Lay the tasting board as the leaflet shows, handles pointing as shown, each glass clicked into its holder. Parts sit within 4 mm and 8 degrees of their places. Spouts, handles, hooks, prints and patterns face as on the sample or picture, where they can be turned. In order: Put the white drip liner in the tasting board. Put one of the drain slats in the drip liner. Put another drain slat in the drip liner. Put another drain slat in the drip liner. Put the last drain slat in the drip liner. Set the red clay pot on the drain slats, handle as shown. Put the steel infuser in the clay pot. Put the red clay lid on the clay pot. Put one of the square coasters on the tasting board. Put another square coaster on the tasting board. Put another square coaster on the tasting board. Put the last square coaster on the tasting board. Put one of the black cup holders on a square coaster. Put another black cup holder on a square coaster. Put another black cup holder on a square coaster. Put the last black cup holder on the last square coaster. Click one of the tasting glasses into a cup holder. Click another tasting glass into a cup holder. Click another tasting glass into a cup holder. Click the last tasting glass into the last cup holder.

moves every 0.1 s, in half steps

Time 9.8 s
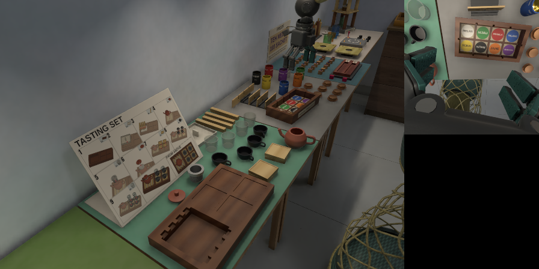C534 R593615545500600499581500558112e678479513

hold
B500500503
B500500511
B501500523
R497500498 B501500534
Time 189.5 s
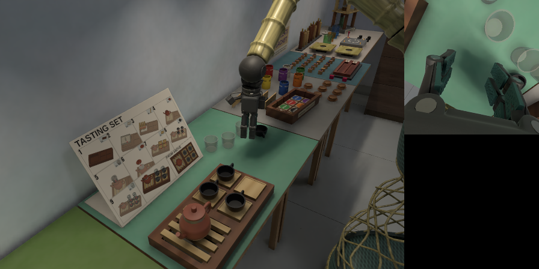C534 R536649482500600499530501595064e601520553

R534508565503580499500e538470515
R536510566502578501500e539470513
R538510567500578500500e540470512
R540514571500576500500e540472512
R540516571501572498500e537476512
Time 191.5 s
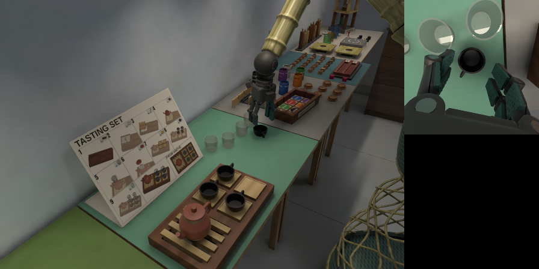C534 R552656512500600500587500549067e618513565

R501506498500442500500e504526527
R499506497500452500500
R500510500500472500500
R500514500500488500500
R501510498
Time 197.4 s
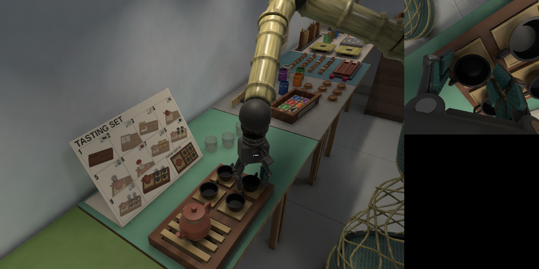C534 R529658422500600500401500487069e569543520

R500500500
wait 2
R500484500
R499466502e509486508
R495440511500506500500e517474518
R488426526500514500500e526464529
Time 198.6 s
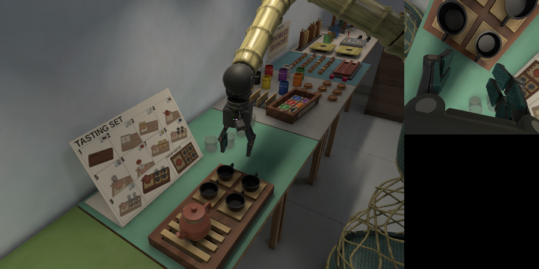C534 R520640442500600500405500530069e580533535

R456516598500578500500e520496535
R455518599502578501500e518498531
R456518600502576501500e516500527
R458520599502572501500e514502526
R458524599500566500500e510508525
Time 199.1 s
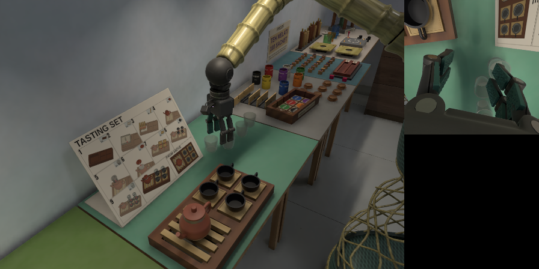C534 R507646472500600500455500589069e585533544

R461528587500552500500e506512520
R470530569502538501500e500516514
R482528539502520501500e497516508
R494522513502506501500e494512501
R499514502
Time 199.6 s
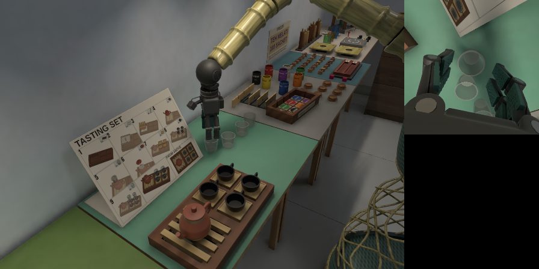C534 R500653487500600500483500599069e585537548

hold
R501500498
hold
R501502498
R501518498
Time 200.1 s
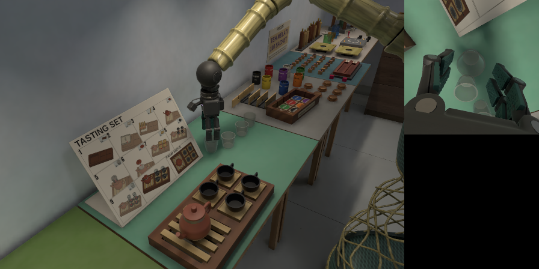C534 R500654487500600500483500599069e585537548

R502534497
R501540498
R500536500
R500522500
R501510498
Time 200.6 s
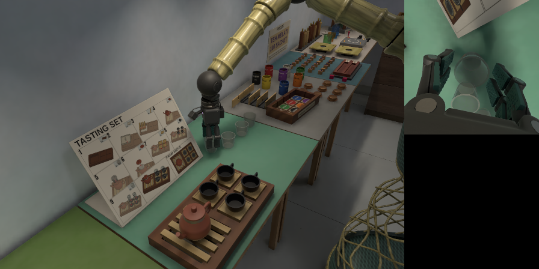C534 R500663487500600500483500599069e582541546

hold
hold
R500500500500500500474
hold
hold
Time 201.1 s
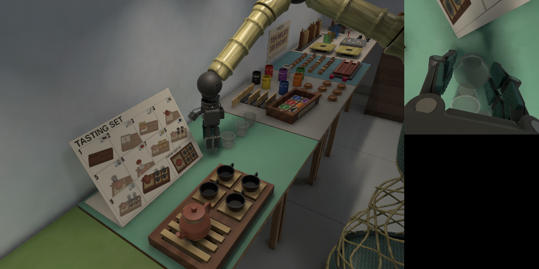C534 R500663487500600500483500599053e582541546

hold
hold
hold
R500486500e504498505
R499468497e511490509
R500444488
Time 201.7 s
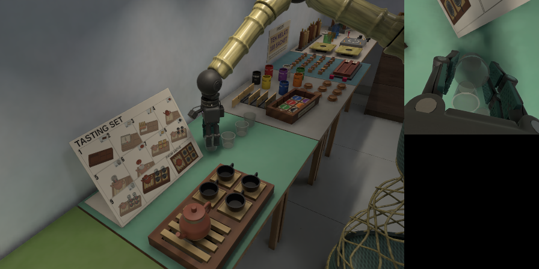C534 R500662487500600500483500599052e583540547

R499426473
R496422443e502462471
R497434417e490468453
R495454397e477476435
R494468384e470484426
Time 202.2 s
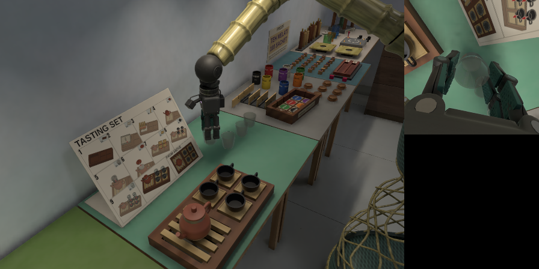C534 R499643470500600500483500599052e582531538

R494480377e466494421
R494488377e466496416
R493492379e469500416
R494492380e472502415
R497492384e475506417
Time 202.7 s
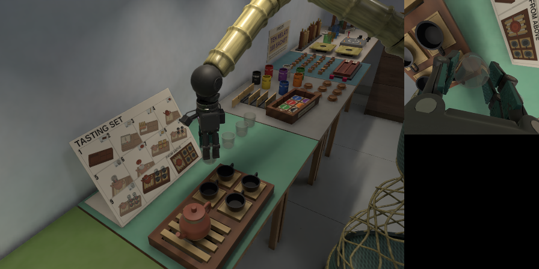C534 R498639437500600500483500599052e574531514

R496494392e477508421
R495502411e481512433
R495510430e484514447
R498516458
R500518481
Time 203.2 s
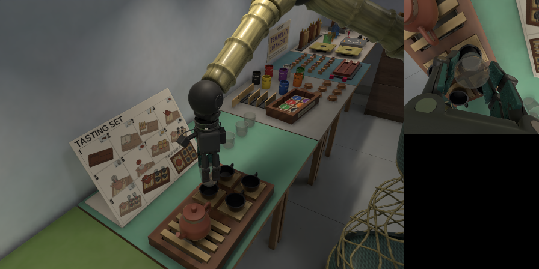C534 R497640416500600500483500599052e569534498

R499512497
R500508500
hold
hold
hold
hold
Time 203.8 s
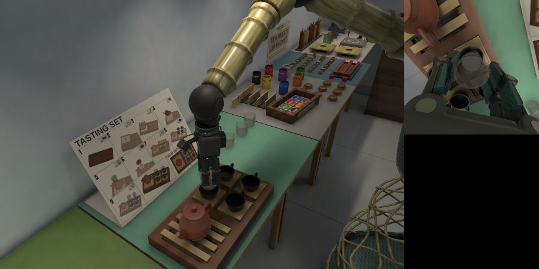C534 R497643415500600500483500599052e568534497

hold
R500504500
R500512500
R500520500
R500524500
R501524498
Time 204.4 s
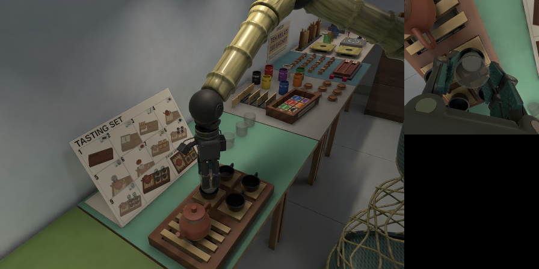C534 R497646415500600500483500599052e568536496

R501520498
R500516500e495512504
R500512500
R500512500
R500512500
